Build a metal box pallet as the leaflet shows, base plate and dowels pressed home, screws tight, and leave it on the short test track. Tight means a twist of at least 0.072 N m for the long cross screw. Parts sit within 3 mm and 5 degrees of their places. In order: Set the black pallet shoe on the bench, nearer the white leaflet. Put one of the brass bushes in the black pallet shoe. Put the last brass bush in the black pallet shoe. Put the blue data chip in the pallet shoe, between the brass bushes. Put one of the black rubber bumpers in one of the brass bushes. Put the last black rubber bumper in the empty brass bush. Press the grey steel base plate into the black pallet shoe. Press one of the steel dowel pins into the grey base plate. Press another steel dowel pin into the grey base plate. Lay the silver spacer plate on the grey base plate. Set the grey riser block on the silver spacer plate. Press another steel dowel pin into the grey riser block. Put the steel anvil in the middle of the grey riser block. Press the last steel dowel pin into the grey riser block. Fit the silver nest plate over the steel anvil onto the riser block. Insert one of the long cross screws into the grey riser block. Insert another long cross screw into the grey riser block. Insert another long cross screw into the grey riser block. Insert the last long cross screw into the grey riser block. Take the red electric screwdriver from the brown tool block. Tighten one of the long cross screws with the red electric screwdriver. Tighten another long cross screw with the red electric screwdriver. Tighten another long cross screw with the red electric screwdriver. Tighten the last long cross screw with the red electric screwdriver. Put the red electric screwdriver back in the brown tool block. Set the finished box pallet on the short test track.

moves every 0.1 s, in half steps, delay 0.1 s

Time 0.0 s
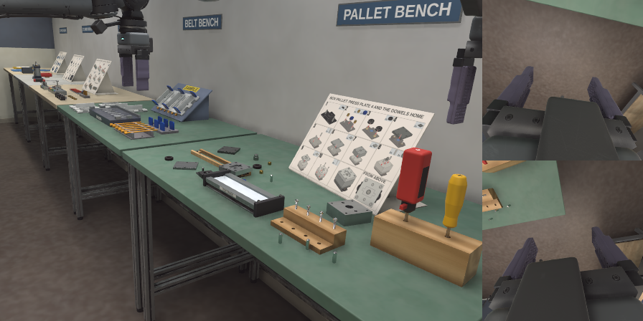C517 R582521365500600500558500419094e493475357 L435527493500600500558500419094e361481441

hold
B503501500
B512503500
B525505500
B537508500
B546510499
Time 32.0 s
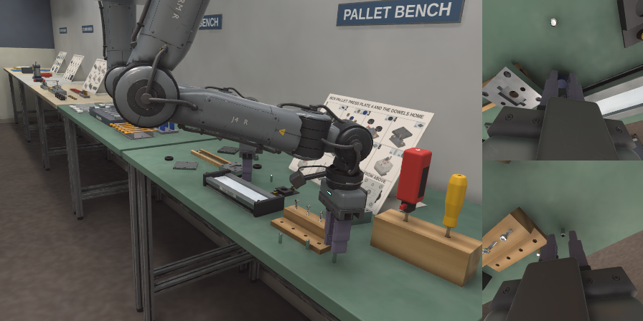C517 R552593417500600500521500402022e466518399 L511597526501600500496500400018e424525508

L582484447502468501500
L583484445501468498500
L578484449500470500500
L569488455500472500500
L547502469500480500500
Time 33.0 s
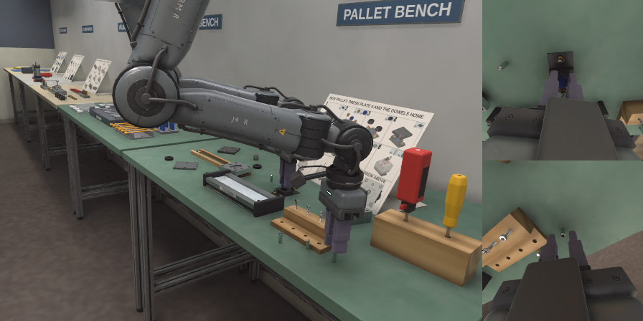C517 R552593417500600500521500402022e466518399 L539595508500600500533500406018e450522506

L499508502
L498514499
L500516500
L500514500500500500510
hold
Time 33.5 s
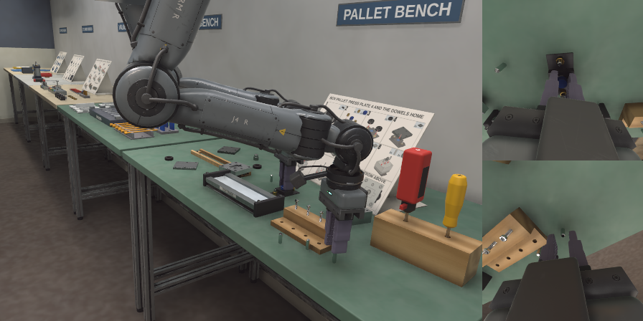C517 R552593417500600500521500402022e466518399 L539597508500600500533500406018e450522506

hold
hold
hold
hold
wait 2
L500480500
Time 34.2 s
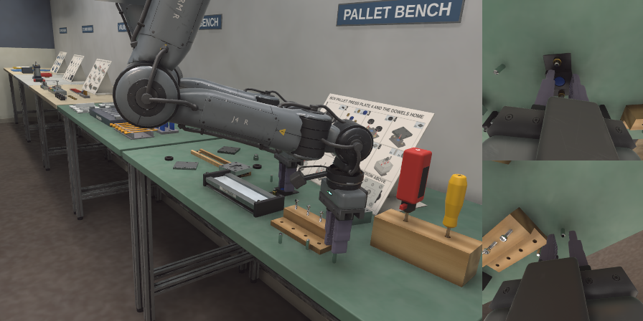C517 R552593417500600500521500402022e466518399 L539598508500600500533500406028e451522506

L496458502500498500518
L484442513500494500500
L466440525500490500500
L442464543500482500500
L420492557502476501500
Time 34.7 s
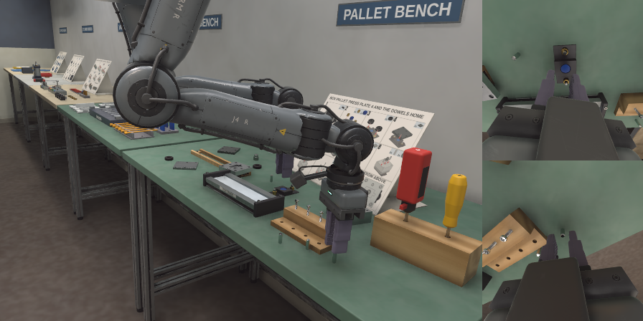C517 R552593417500600500521500402022e466518399 L535586511501600500537500407028e445523506

L411506563501474503500
L413508564499474502500
L416508564500474500500
L416510564502474501500
L416508564502474501500
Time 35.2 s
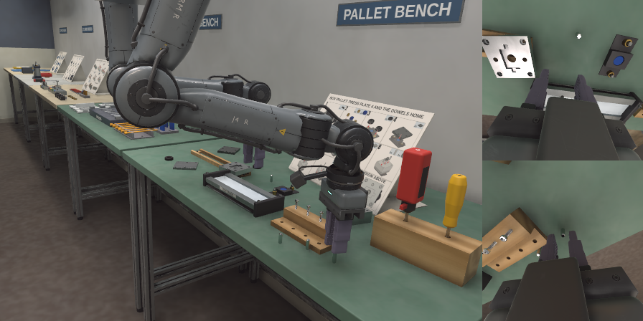C517 R552593417500600500521500402022e466518399 L512586528500600500559500419046e425525504

L416506564500472500500
L414508563500472500500
L414508563502474501500
L414508563502474501500
L416508564500474500500
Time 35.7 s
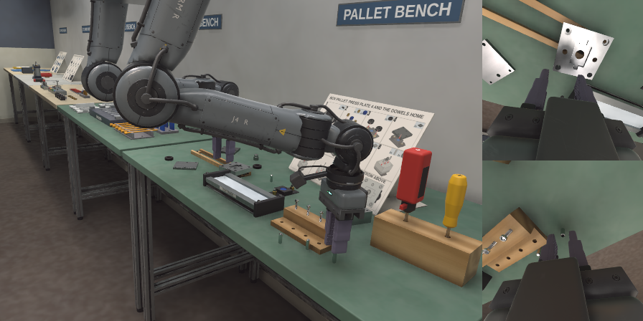C517 R552593417500600500521500402022e466518399 L488588546500600500577500437046e413523496

L417508562500474500500
L417506562502474501500
L416506564502474501500
L416506564500474500500
L417506562500474500500
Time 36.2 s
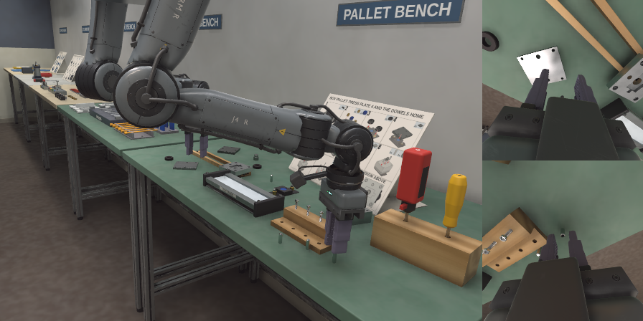C517 R552593417500600500521500402022e466518399 L464590563500600500591500458046e417522488

L417508562501474503500
L422506561501474503500
L431508555502478501500
L453516538502484501500
L474522521500492500500
